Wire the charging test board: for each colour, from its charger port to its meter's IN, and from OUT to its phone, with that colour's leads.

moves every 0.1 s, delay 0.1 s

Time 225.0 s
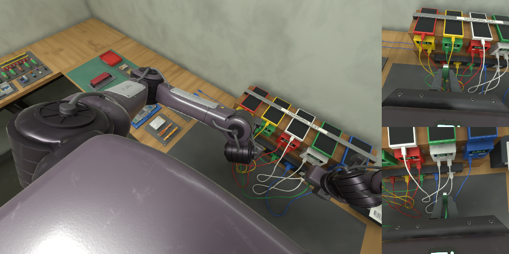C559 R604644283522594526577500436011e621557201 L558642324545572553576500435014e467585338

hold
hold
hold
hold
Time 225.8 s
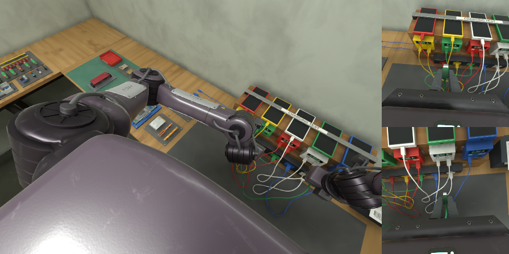C559 R604644283522594526577500436011e620557200 L559642324545572553576501435014e468585338

L532495501497500501500e522511489
L542499503495500504500
L539517507492500507500
L529535511489500508500
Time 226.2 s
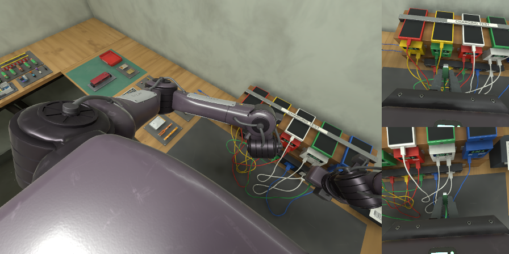C559 R604644283522594526576500436011e620557201 L574642325541577548576500435014e477590333

L515542515491500507500
L503539517494500505500
L496529516497500502500
L494518512e496496504
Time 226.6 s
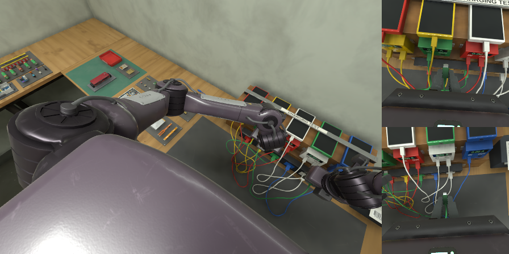C559 R604644283522594526576500436011e619557201 L580659331532586539576501435014e484589331

L495508506
hold
hold
L499499500
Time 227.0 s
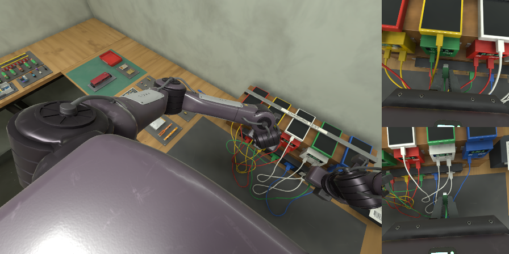C559 R604644283522594526577500436011e620557201 L579663334533586539576500435014e483588332

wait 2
L498499500
hold
L498499500
hold
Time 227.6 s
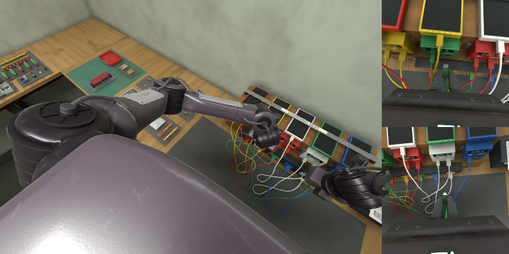C559 R604644283522594526577500436011e620557201 L579663334533586539576500435014e483588332

hold
L502499503499500500500
L506499506
L507499507
L505499507500501500500
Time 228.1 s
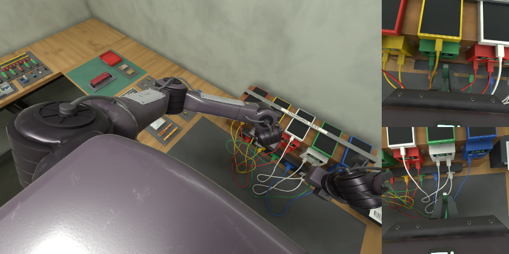C559 R604644283522594526577500436011e620557201 L581663336532587538576500435014e484588332

L504499505
L502499504
L502499503
L502499504
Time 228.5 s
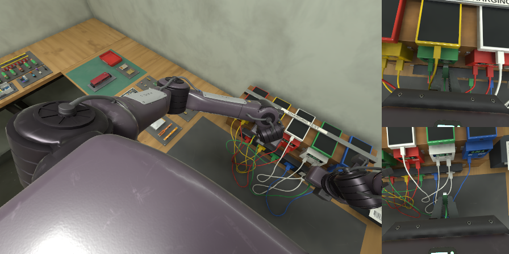C559 R604644283522594526577500436011e620557201 L583663338533587538576500435014e486587331

L503499505
L503499506
L504499507
L505499509
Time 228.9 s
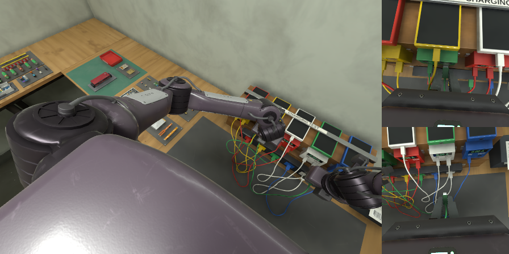C559 R604644283522594527576500436011e620557201 L585663339532587537575500434014e488587332

L506499510
L507499511
L507499511
hold
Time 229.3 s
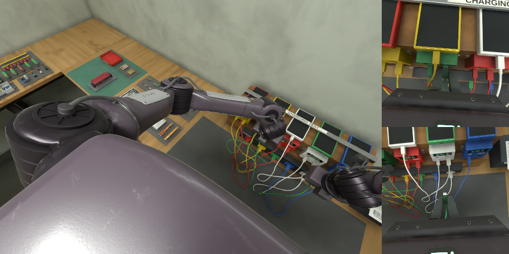C559 R605644284522594526576500436011e621557202 L586663341532588536575500434014e489587332

hold
hold
L501499504501499498510
L499499501501499498508
L498499500
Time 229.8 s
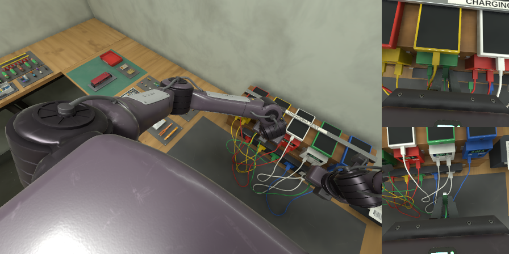C559 R604644284522594526577500436011e620557202 L586663341532587537576500435014e489587331

R499498500 L498497500
R504496506 L496490498501501499500e498495504
R511495515 L491481494500503500500e494493508
R522494529 L483470494500510500500e482490514
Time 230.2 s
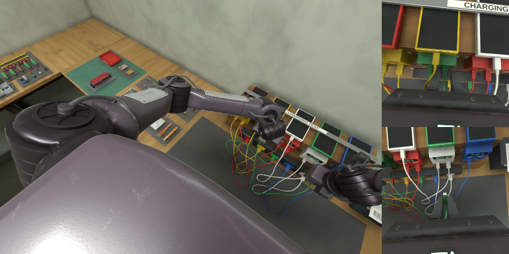C559 R606643285522594526576500436011e619557201 L584660339533587537575500434022e486586331

R531495540 L475463497499517500500e470486519
R531504541500501500500 L468462501499521501500e463481521
R527514535 L464465502499524502506
R518518523 L462469502499526502500
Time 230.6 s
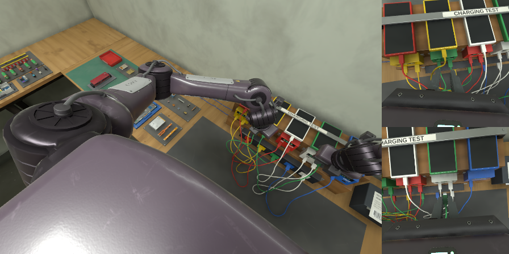C559 R619644301522594526576500435011e619557212 L573646338540588526555500417022e474580339

R510517511 L461473502499527503500
R503510502 L461477503499528503500
L460482504499529502500
R499499499 L458487506499530502500
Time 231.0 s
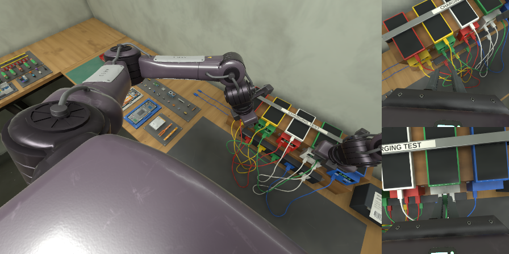C559 R624650306522594526576500435011e618560217 L557635340544589508517500402028e455572344

L457492507500530503500
L457497507500530503500
L458501507500530503500
L458506507501529502500
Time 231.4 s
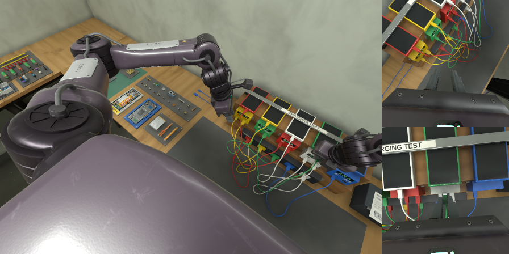C559 R624650306522594526576500435011e618560218 L539632343540591488472500404028e439565343

L457511506501529502500
L457515506501529502500
L460517507501529502500
L466519506502525502500e501496501
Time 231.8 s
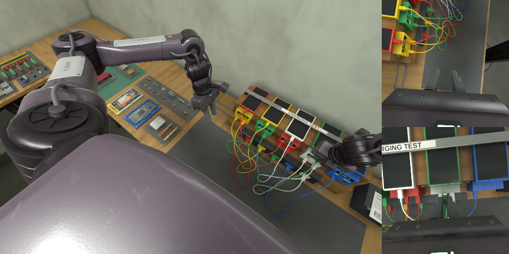C559 R624650306522594526576500435011e618560218 L520637347529592474434500425028e431562341

L473517505502521501500e502493502
L481512503501515501500e505495503
L489507501501509501500e506498503
R500499498 L495503499
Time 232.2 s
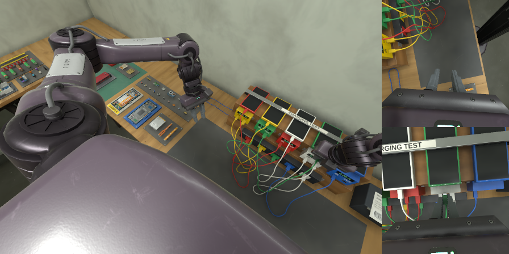C559 R624650306522594526576500435011e618560217 L510644349519593469416499446028e430560341

L498501499501501500500
hold
L500499499500500500500
hold
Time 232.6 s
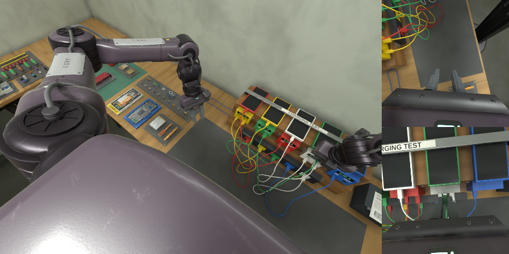C559 R624650306522594526576500435011e618560217 L509645349519593469415500448028e431560342

hold
R502499501 L500499498
R504499502
R504499503
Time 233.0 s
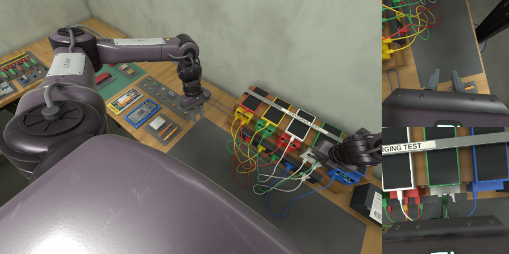C559 R624650306522594526576500435011e618560218 L509645349519593469415500448028e431560342

R504499503
R504499503
R503499503
R503499502
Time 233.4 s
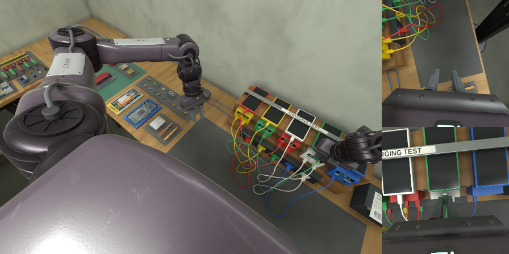C559 R626650308522594526576500435011e618560219 L509645349519593469415500448028e431560342

R503499502500499500500
R504499503
R505499505
R506499506
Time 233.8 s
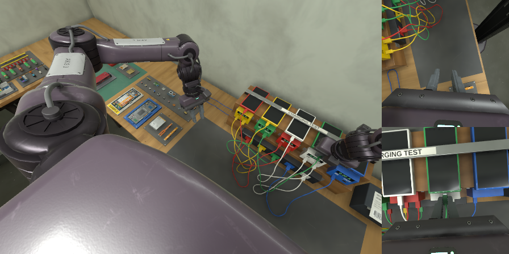C559 R627650310521594525577500436011e618560221 L509645349519593469415500448028e431560342

R507499507
R508499508
R509499509
hold
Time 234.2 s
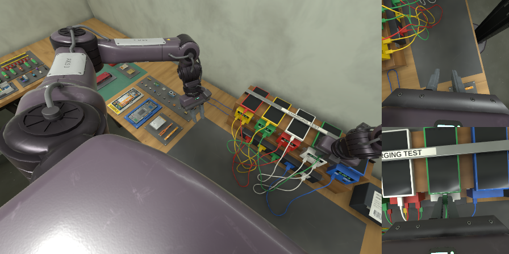C559 R628650311520595524577500436011e618561224 L510645350519593469415500448028e432560343

hold
hold
hold
R503499503503501498511
R500499500
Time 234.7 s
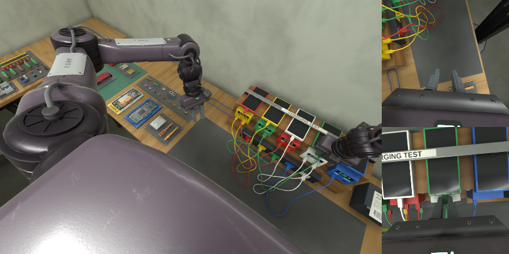C559 R629650311521595524577500436011e617561225 L510645350519593469415500448028e432560343

R500499499502500499500e502497495
R499497498
R498491495
R497482488501498500500
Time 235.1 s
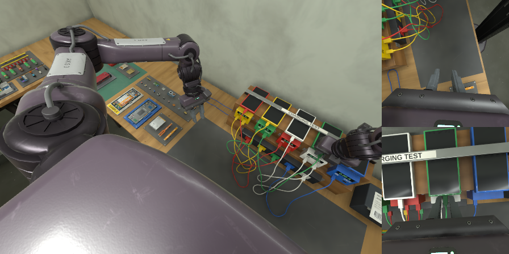C559 R628650310522594526576500435022e617560221 L509645349518593469415499448028e431560342

R502474477501492500500
R508472466501486499500
R515477460501481499500
R519482460501479500506
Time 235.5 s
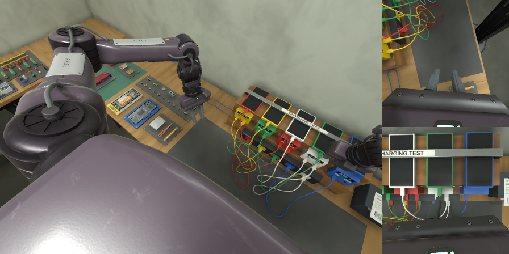C559 R629640301519594529583500444022e620555208 L509645349519593469415500448028e431560341

R519487465501480500500e499491461
R515491472501483500500e498491472
R510495480500488500500
R505496488500492500500
